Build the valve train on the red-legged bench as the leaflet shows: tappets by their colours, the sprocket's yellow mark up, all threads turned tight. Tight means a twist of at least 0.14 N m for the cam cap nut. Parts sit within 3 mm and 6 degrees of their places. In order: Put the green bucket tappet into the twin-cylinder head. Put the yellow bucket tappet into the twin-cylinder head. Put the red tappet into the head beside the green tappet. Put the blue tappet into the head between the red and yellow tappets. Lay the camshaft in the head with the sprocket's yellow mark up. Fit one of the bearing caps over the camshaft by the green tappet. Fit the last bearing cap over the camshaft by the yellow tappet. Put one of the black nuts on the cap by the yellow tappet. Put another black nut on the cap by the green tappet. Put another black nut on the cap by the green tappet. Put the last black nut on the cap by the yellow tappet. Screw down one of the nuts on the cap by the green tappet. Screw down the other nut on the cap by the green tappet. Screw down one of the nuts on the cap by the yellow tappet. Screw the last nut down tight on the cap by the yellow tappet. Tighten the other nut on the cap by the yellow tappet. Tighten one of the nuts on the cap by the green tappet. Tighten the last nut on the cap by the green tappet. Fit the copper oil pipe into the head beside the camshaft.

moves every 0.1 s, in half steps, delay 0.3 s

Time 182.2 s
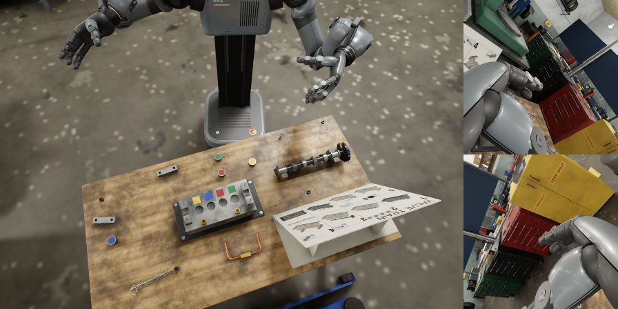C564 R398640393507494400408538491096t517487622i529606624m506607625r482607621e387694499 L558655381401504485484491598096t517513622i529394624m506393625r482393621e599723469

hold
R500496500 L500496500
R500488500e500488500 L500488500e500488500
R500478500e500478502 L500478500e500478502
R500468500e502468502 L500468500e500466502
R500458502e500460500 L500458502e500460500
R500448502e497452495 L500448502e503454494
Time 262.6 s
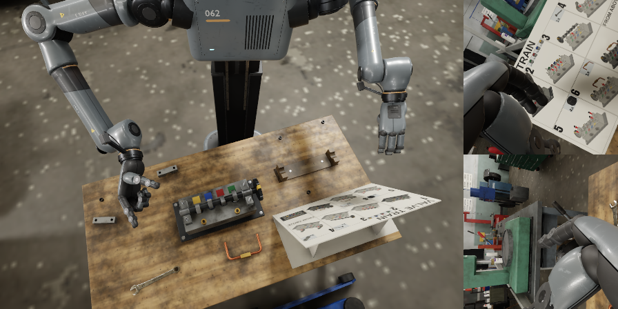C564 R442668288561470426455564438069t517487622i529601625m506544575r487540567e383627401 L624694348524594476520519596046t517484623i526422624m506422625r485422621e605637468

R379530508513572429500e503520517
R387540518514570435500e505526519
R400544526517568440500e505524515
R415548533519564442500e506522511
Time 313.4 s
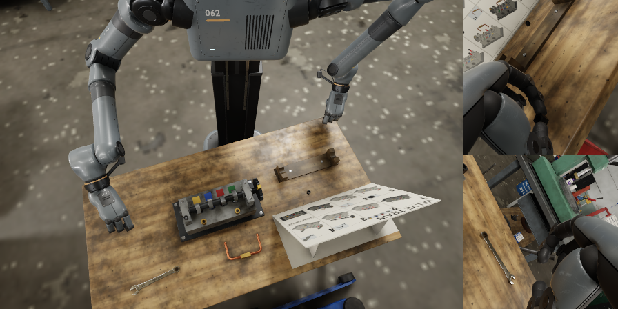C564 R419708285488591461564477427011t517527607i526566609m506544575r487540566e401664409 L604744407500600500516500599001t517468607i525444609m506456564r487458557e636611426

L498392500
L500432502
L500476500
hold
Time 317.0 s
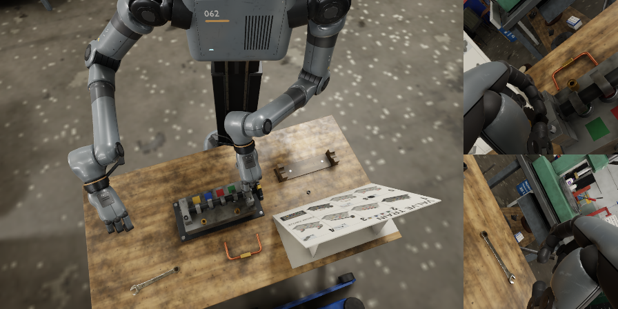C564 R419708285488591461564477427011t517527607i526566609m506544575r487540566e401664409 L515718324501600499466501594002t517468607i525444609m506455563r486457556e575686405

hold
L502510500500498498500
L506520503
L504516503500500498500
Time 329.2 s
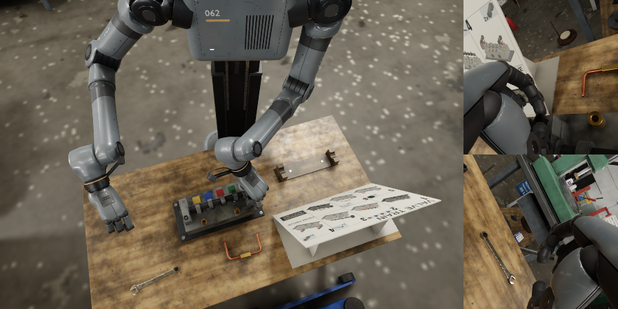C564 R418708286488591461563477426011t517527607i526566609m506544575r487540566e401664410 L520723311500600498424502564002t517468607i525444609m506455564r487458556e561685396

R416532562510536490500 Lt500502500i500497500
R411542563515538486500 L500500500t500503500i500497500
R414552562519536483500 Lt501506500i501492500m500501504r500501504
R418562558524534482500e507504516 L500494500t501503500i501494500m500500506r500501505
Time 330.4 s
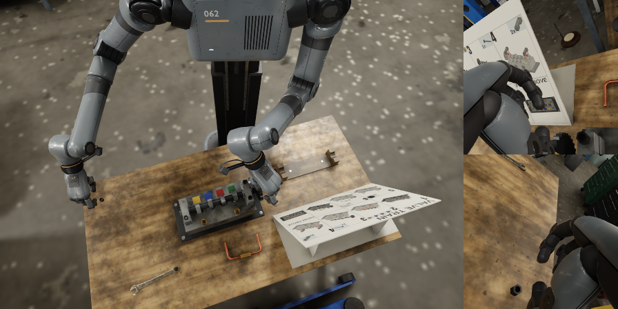C564 R376744318500600499507499400012t517526607i526567609m506544575r487540566e405666420 L536710313500600498424502565011t517473608i526435609m506456574r487460566e570686401

L597500512e521494555
L571506511e517496540
L538506505
hold
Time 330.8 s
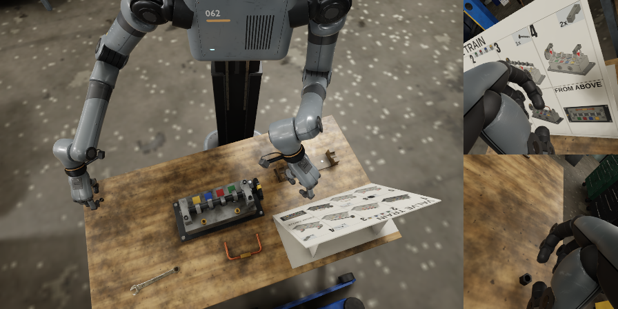C564 R376747319500600500507500400012t517526607i526567609m506544575r487540566e406667418 L561708316500600498424501565011t517473608i526435609m506456575r487460567e579685412

hold
hold
hold
hold
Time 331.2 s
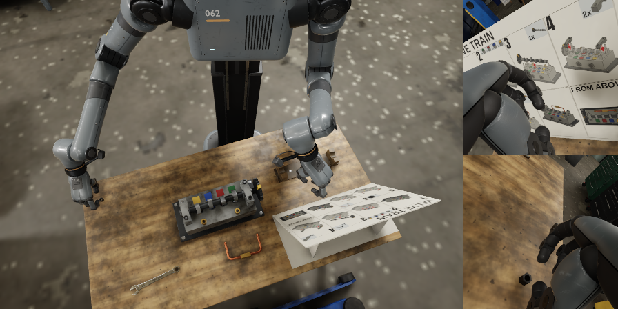C564 R376747319500600500507500400012t517526607i526567609m506544575r487540566e406667418 L566708317500600498424502565011t517473608i526435609m506456575r487460567e581685415

hold
hold
hold
R501514496500516500500
R503528494498532500500
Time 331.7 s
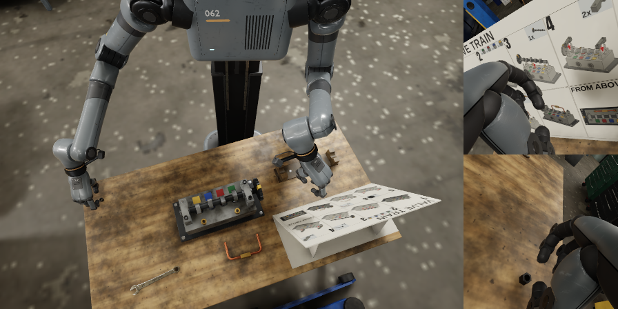C564 R376747319500600500507500400012t517526607i526567609m506544575r487540566e406667418 L566708317500600498424502565011t517473608i526435609m506456575r487460567e581685414

R505534495498534500500
R503530496500526500500 L500502500
R500524498500514502500
R500522500
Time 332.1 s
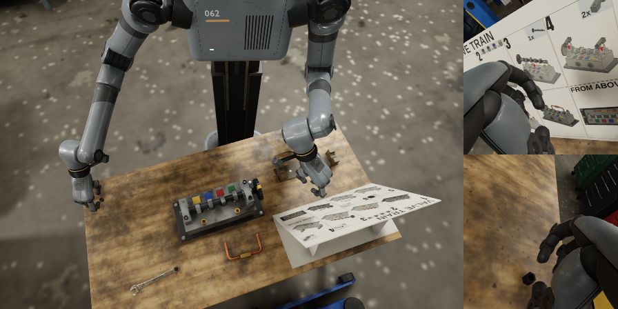C564 R376752318500600500490500401012t517526607i526567609m506544575r487540566e411672417 L566708317500600498424502565011t517473608i526435609m506456575r487460567e581685414

hold
R500504500500500500500
hold
Rt500505500i499495500
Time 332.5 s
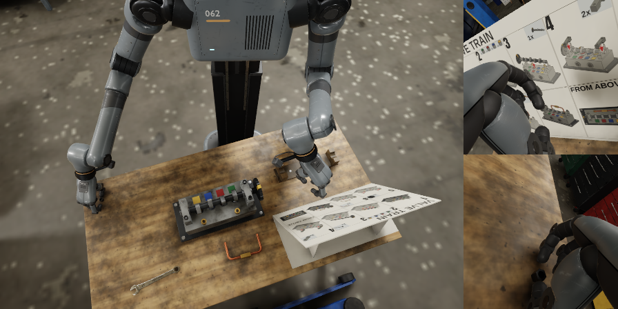C564 R376756318500600500483499401012t517526607i526567609m506544575r487540566e415674416 L566709317500600498424502565011t517473608i526435609m506456575r487460567e581685415

hold
hold
Ri499495500
Ri499495500
Rt500501500
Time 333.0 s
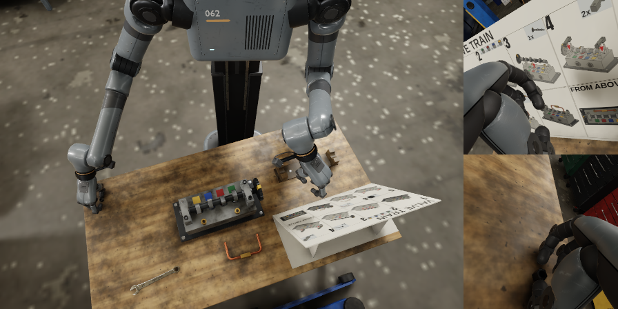C564 R376756318500600500483500401007t517529607i525563609m506544575r487540566e415674416 L566709317500600498424502565011t517473608i526435609m506456575r487460567e581685415

Rt500502500i499495500
Rt501499500i500499500
Rt501502499i500498498m500500499r500500499
Rt501504498i500496497m500500497r500500497
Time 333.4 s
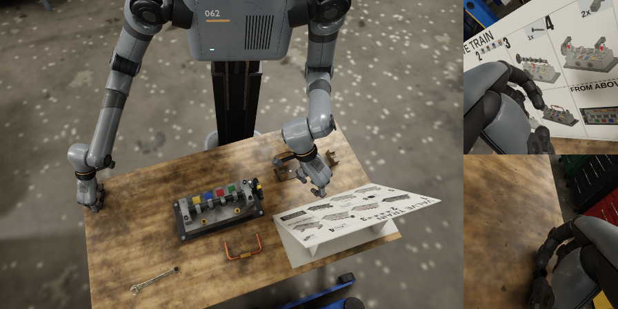C564 R376756318500600500483500401003t517531607i525558609m506544575r487540566e415674416 L566709317500600498424502565011t517473608i526435609m506456575r487460567e581685415

R500496500t501505498
R500490500t501506498i500494498m500500497r500500497
R500478500m500500497r500500497
R500468498m500500497
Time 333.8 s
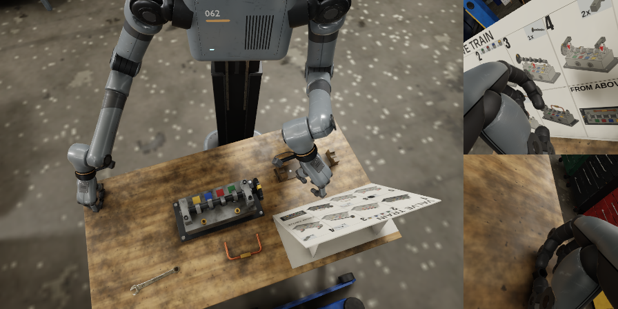C564 R376756318500600500483500401002t517532607i525557608m506544573r487540564e415674416 L566709317500600498424502565011t517473608i526435609m506456575r487460567e581685415

R500470500t501506498m500500497r500500497
Rm500500497r500500497
R500496500
Rm500500497r500501498
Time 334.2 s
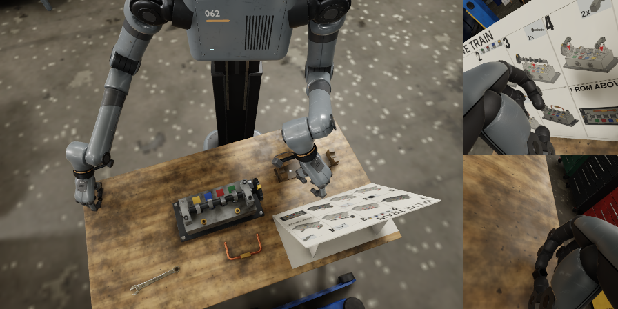C564 R376751318500600500483499401001t517532607i525556609m506544569r487540561e414673418 L566709317500600498424502565011t517473608i526435609m506456575r487460567e581685415

hold
R504488499
R513468498500498500500m500501498r500501499
R531446497500494500500
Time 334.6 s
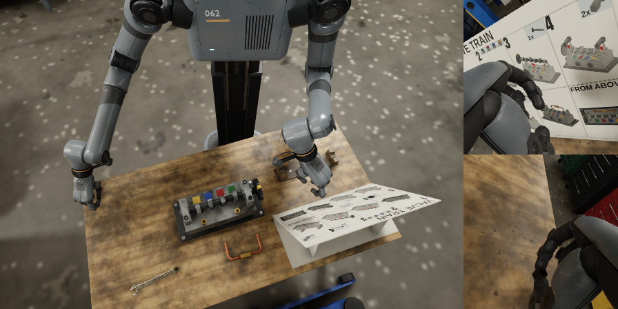C564 R376750318500600500483500401001t517532607i525556609m506544567r487540558e414673418 L566709317500600498424502565011t517473608i526435609m506456575r487460567e581685415

R552430493500490500500
R575424491500484500500
R592430488500476498500
R602438486500472498500
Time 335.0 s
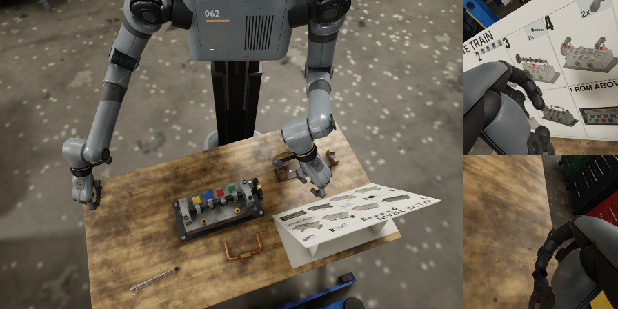C564 R380742317499600500486500401002t517532607i525556609m506545564r487542557e413672423 L566709317500600498424502565011t517473608i526435609m506456575r487460567e581685414

R608446485498470498500
R613454484498470500500
R615460484500468500500
R617466485500468498500
